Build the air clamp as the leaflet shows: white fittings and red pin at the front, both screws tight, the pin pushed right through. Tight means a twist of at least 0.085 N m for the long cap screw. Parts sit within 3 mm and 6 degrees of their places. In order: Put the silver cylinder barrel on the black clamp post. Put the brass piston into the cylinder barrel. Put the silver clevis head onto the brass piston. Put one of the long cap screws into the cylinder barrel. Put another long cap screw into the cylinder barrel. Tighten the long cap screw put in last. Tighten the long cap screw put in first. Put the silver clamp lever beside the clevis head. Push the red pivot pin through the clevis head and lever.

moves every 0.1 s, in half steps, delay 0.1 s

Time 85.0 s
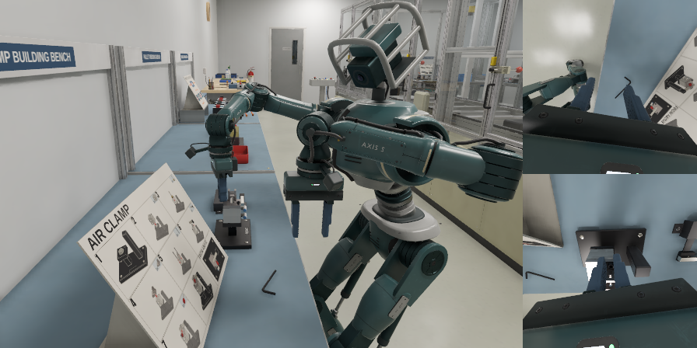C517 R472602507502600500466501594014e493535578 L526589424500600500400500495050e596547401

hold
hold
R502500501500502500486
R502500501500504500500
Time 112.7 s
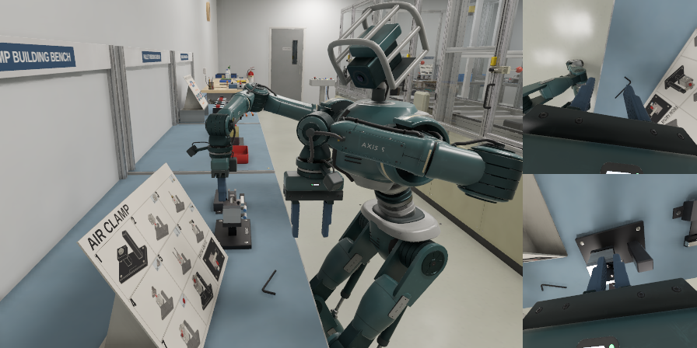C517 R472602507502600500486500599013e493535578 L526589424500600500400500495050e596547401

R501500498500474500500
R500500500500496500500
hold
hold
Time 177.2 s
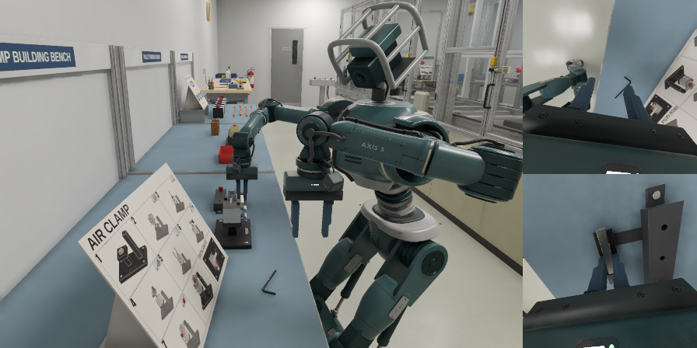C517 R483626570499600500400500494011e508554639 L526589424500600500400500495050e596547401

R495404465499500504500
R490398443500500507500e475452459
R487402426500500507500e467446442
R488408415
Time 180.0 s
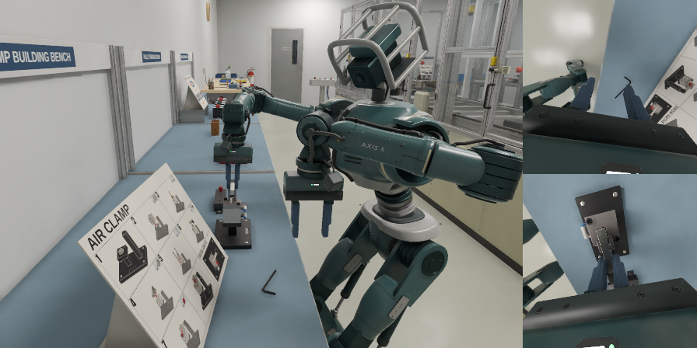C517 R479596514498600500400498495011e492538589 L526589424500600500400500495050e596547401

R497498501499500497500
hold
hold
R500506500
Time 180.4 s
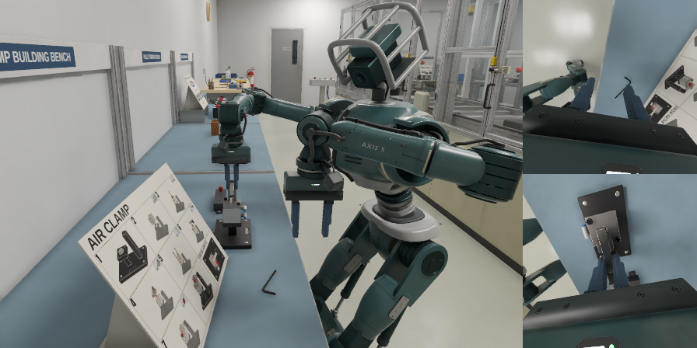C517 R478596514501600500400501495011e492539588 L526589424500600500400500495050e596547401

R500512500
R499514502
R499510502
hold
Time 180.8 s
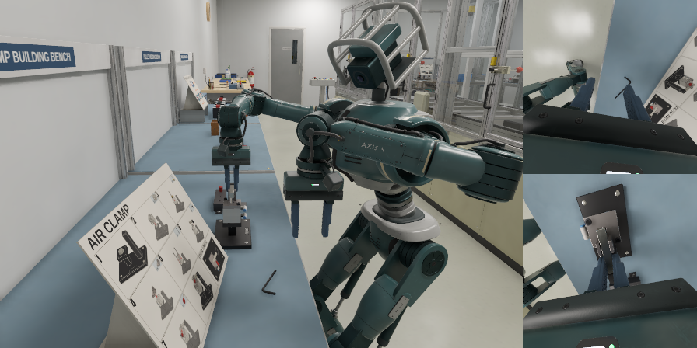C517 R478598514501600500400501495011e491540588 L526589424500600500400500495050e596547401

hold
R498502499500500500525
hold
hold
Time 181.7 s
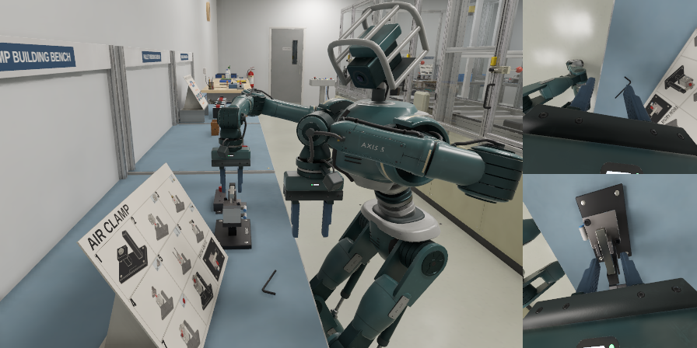C517 R478599514500600500400500495036e491540588 L526589424500600500400500495050e596547401

R501462503502506501500
R498454521510536500500
R493454539517568497500
R490472561521586495500
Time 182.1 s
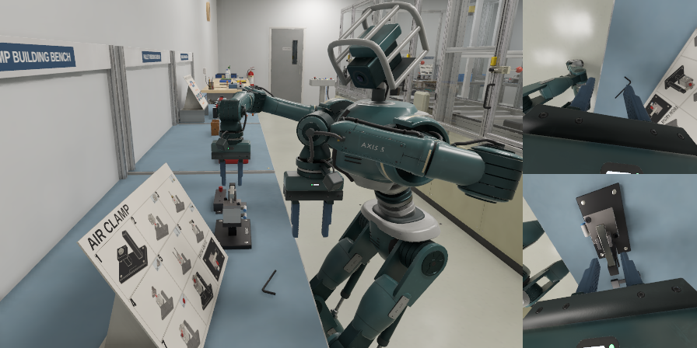C517 R478592516500600503400500505036e492536588 L526589424500600500400500495050e596547401

R486492578522588493500e506482533
R486506585519588489500
R488512581517588485500
R489520577515588481500
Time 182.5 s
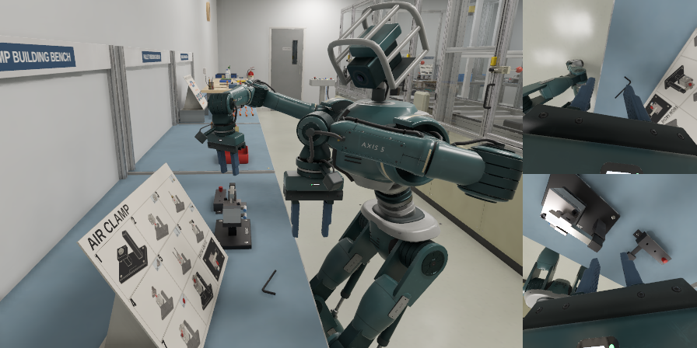C517 R476589531512598514423500564036e493533594 L526589424500600500400500495050e596547401

R488526574512588479500
R490530573509588480500
R489530570505588479500
R488530567501588477500e519524578
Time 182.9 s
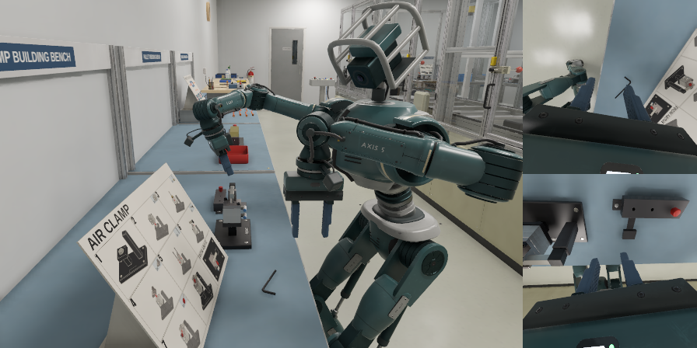C517 R474594547533594507477500597036e494537607 L526589424500600500400500495050e596547401

R485530565498588477500
R482528563495586479500
R482528563492586480500
R479528563486588481500
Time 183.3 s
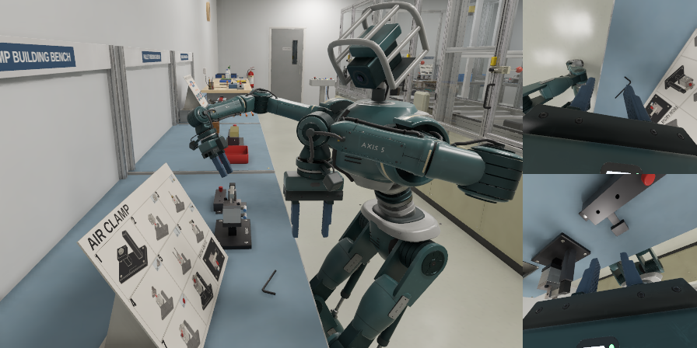C517 R471600561545587480541500591036e500543624 L526589424500600500400500495050e596547401

R476528564484588484500
R475530563482588488500
R471532560481584489500
R475540551481574492500
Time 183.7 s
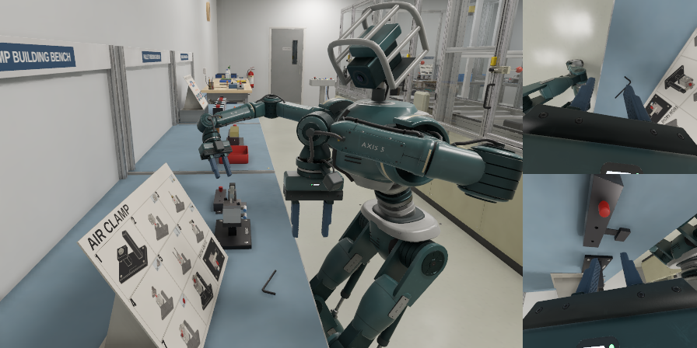C517 R466606574530578445588500548036e513551644 L526589424500600500400500495050e596547401

R481546535485560497500
R490532518491534499500
R497512505497512501500
hold
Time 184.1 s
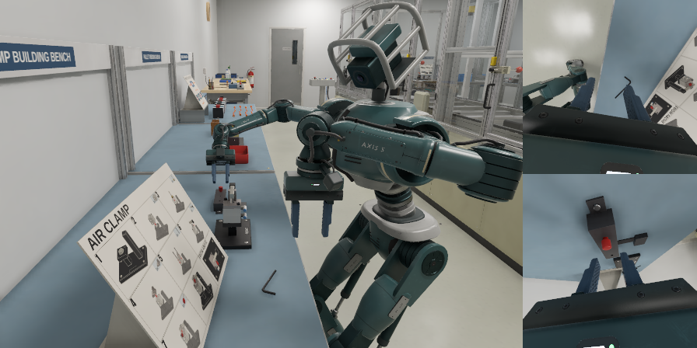C517 R462615582505571429600500506036e525556653 L526589424500600500400500495050e596547401

R500500500
R499502502
R501514503501498498500
R502528501
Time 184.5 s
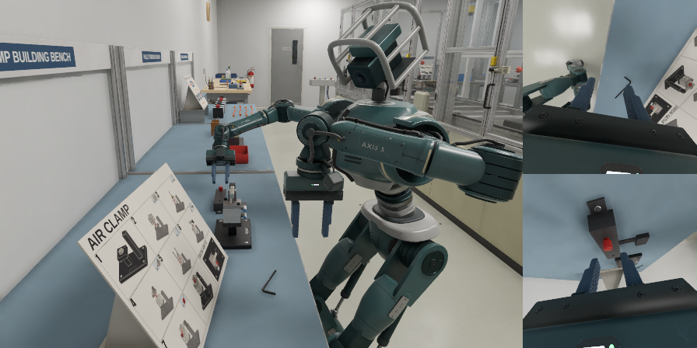C517 R462615582504571429600500505036e525556654 L526589424500600500400500495050e596547401

R502532501e493502493
R500528500e494500494
R500518500e496498495
hold
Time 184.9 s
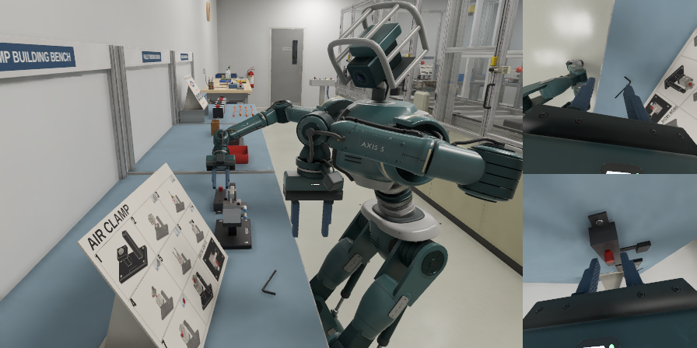C517 R462621583505571430600499506036e523557653 L526589424500600500400500495050e596547401

hold
hold
R500498500500500500464
hold
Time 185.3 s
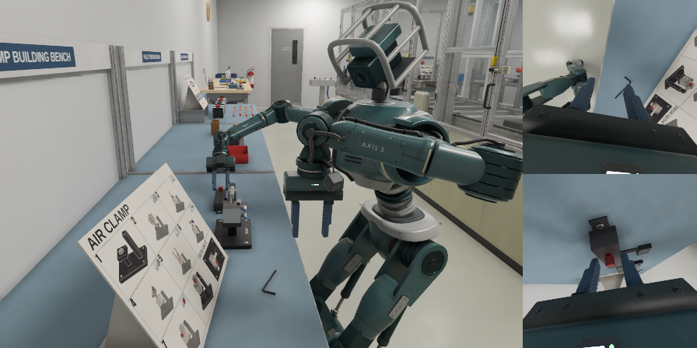C517 R462622583505571430600499506036e523557652 L526589424500600500400500495050e596547401

R500500500
hold
hold
hold
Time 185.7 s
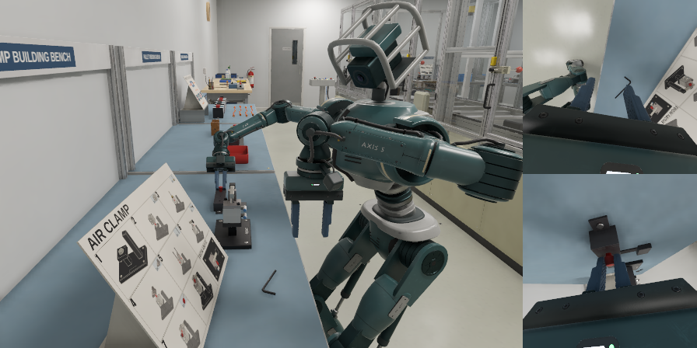C517 R462621583505571430600499506015e523557652 L526589424500600500400500495050e596547401

R500490500
R500474500
R500456500
R502444501
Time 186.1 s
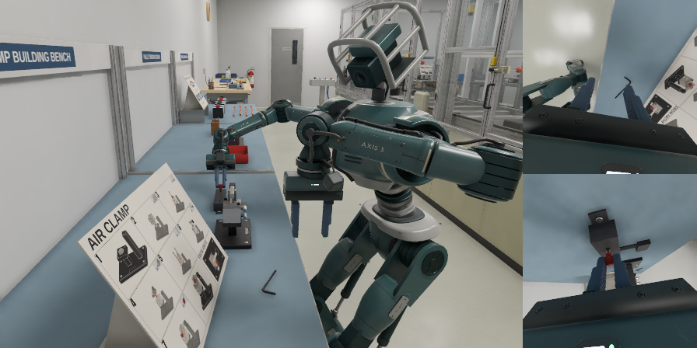C517 R462618583505571430600499506014e524556653 L526589424500600500400500495050e596547401

R509432494509490501500
R525424481528470505500
R545434463545456509500
R562458443552450513500
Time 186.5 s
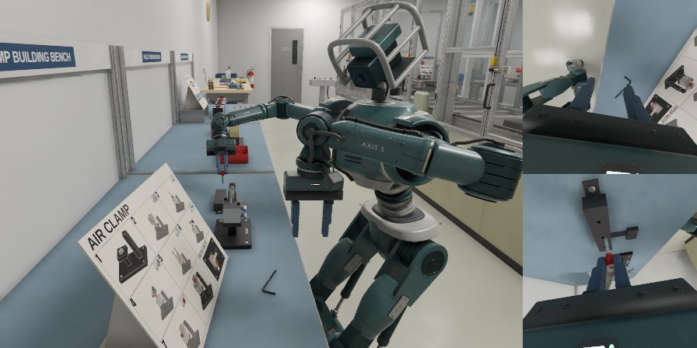C517 R466603580512580441598500520014e524553653 L526589424500600500400500495050e596547401

R573480428548448518500e451446450
R576488423548448522500
R573488424544450527500
R570486422540450530500
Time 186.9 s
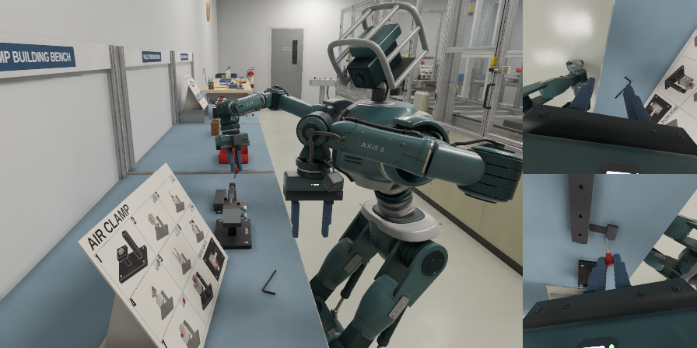C517 R481598565514597478584500554014e514542643 L526589424500600500400500495050e596547401

R568486421537448535500
R566486419535450538500
R564486416531450540500
R559486409526450544500e485426350
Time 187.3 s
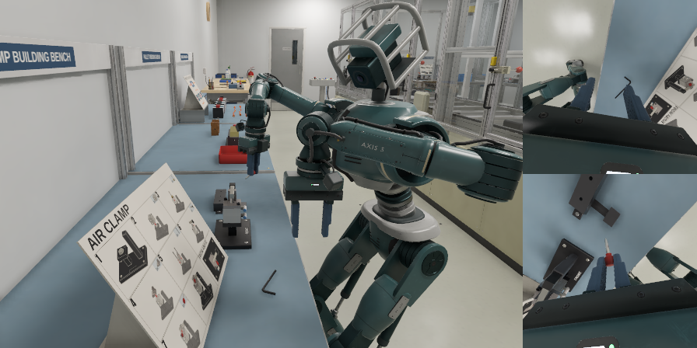C517 R495595548491599507558499581014e503528621 L526589424500600500400500495050e596547401

R543492404520450545500e501436341
R524502393516448547500
R505510385512450547500
R492516386507452546500
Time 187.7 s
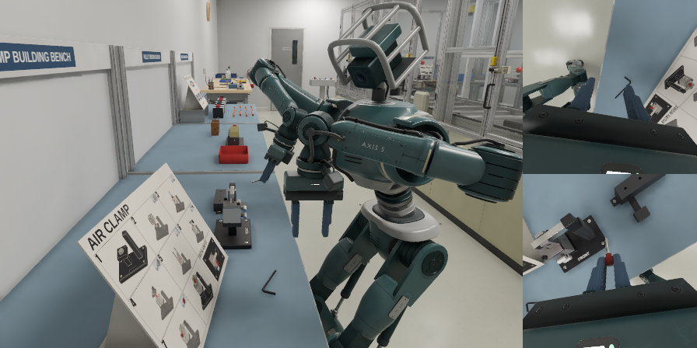C517 R502594526454588512524500597014e502515588 L526589424500600500400500495050e596547401

R476516407504458541500
R459512436500468532500
R459506465498480521500
R477502487499490509500
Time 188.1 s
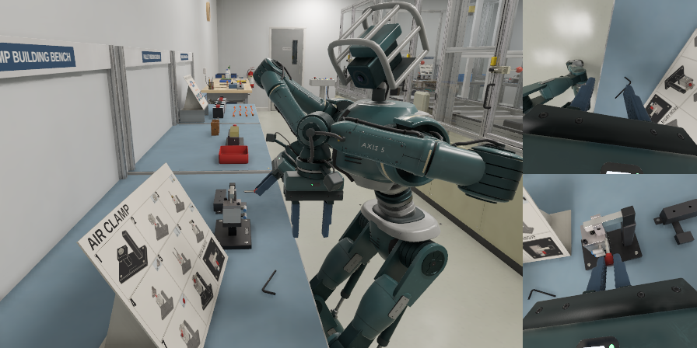C517 R496597509431572499497500600014e506515566 L526589424500600500400500495050e596547401

hold
R499500502
hold
R496502499
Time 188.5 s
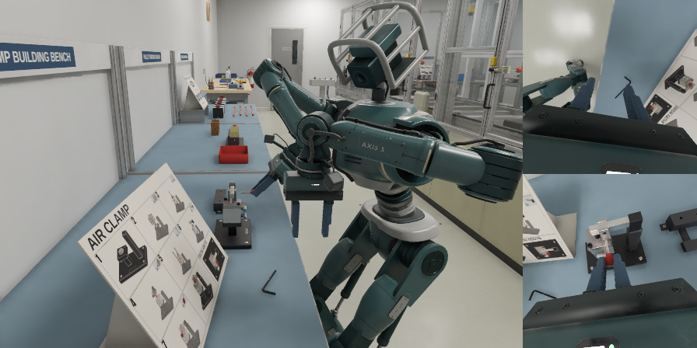C517 R495597508429571496495500600014e506515565 L526589424500600500400500495050e596547401

R492502497e503496499
R488502497
R486500500
R484500502
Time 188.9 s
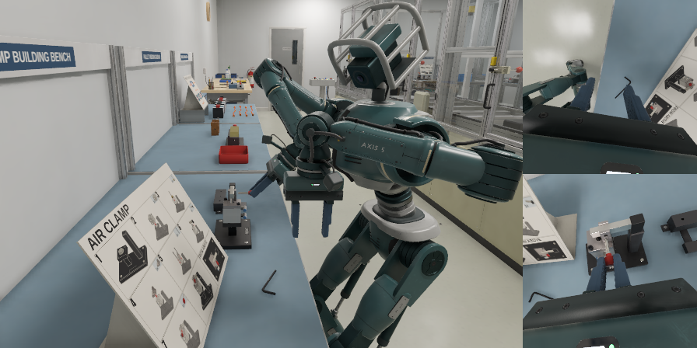C517 R493598508429571497495500600014e506515565 L526589424500600500400500495050e596547401

R484500499
R487500498
hold
hold
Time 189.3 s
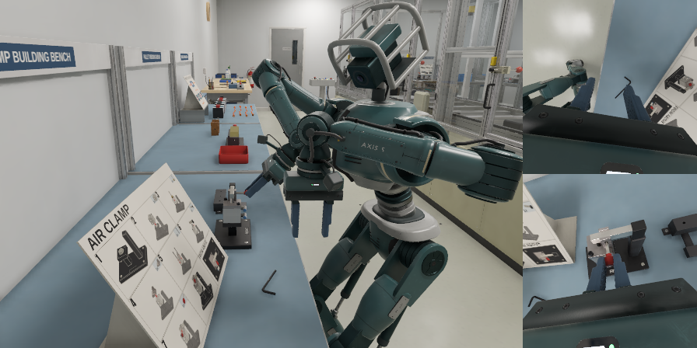C517 R490598508430571497495500600014e505515567 L526589424500600500400500495050e596547401

hold
R491500499
R481500499
R474500499
R477500499
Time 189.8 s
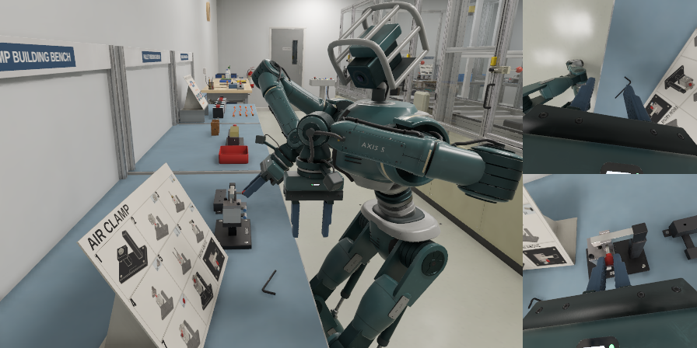C517 R488598508430571497495500600014e505516567 L526589424500600500400500495050e596547401

R482500498
R488500499
hold
hold
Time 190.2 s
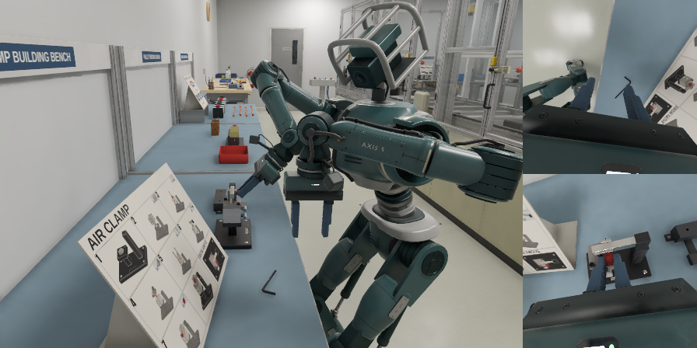C517 R484598507430571497495500600014e504517569 L526589424500600500400500495050e596547401

R496500499
hold
R496500499500502500526
hold
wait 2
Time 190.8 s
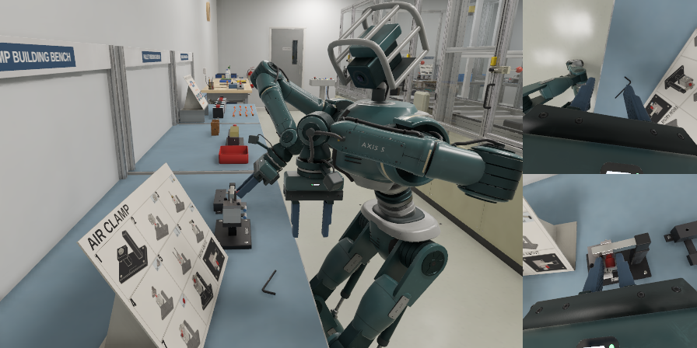C517 R484598507430571497496500600027e504517569 L526589424500600500400500495050e596547401

hold
hold
R503498499
R513488502
R525474502
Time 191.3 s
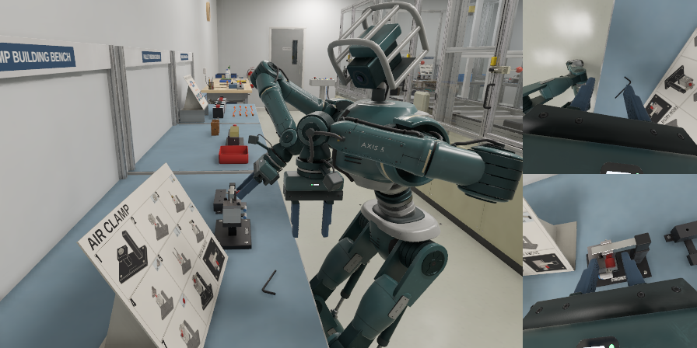C517 R484598507430571497496500600040e504517569 L526589424500600500400500495050e596547401

R535460502
R541448504
R545434504e528458512
R547426503e533454515
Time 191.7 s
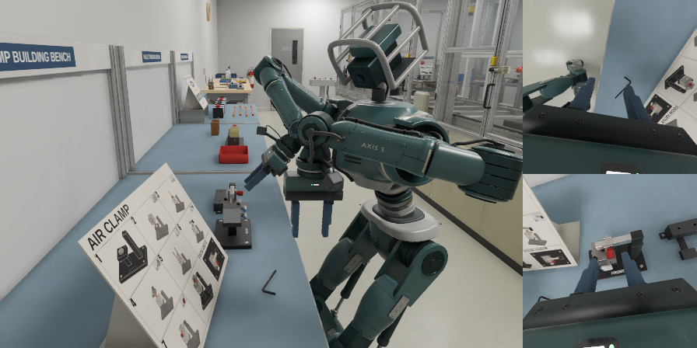C517 R491590508430571497496500600040e507512570 L526589424500600500400500495050e596547401

R531450501
hold
hold
R498500499
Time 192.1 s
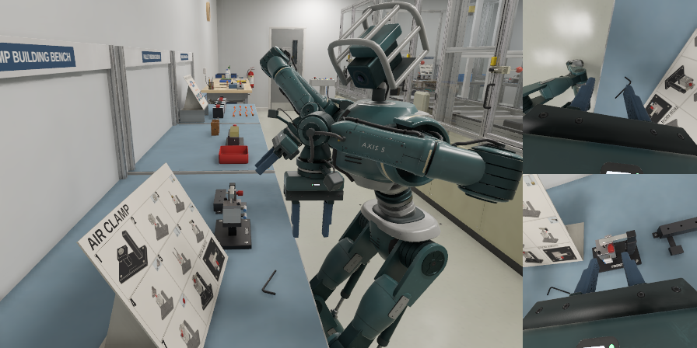C517 R497579508430571497496500600040e511506572 L526589424500600500400500495050e596547401

hold
R500500500
hold
hold
